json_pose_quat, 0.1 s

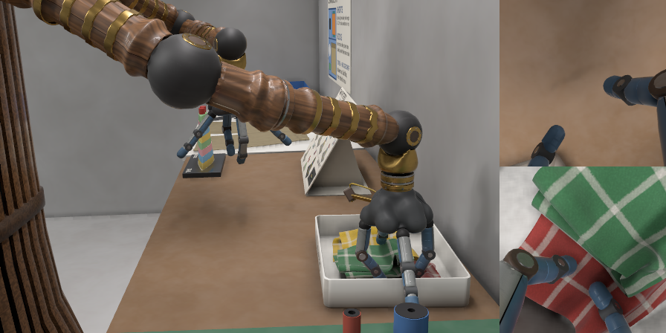R 800 -202 25, 0 0 -100, 100 0 0, 27, tips 0 -23 179, 146 0 157, 0 24 179, -146 0 157. L 470 235 173, 0 0 -100, -34 94 0, 70, tips 0 45 179, 144 0 159, 0 -45 179, -146 0 158. Base. Camera 589 -1220 522, -5 97 -26, 100 5 -4
{"right": {"position": [0.800, -0.202, 0.025], "rotation": [0.001, -0.706, -0.708, 0.000], "gripper": 0.027, "thumb": [0.000, -0.023, 0.179], "index": [0.146, 0.000, 0.157], "middle": [0.000, 0.024, 0.179], "ring": [-0.146, 0.000, 0.157]}, "left": {"position": [0.470, 0.235, 0.173], "rotation": [0.001, 0.175, -0.985, 0.002], "gripper": 0.070, "thumb": [0.000, 0.045, 0.179], "index": [0.144, 0.000, 0.159], "middle": [0.000, -0.045, 0.179], "ring": [-0.146, 0.000, 0.158]}, "base": [0.000, 0.000, 0.000]}

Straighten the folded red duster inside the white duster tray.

{"right": {"position": [0.791, -0.202, 0.023], "rotation": [0.002, -0.706, -0.708, 0.001], "gripper": 0.030, "thumb": [0.000, -0.025, 0.180], "middle": [0.001, 0.025, 0.180]}, "left": {"position": [0.470, 0.235, 0.174], "index": [0.147, 0.000, 0.157], "middle": [0.000, -0.044, 0.179], "ring": [-0.145, 0.000, 0.157]}}
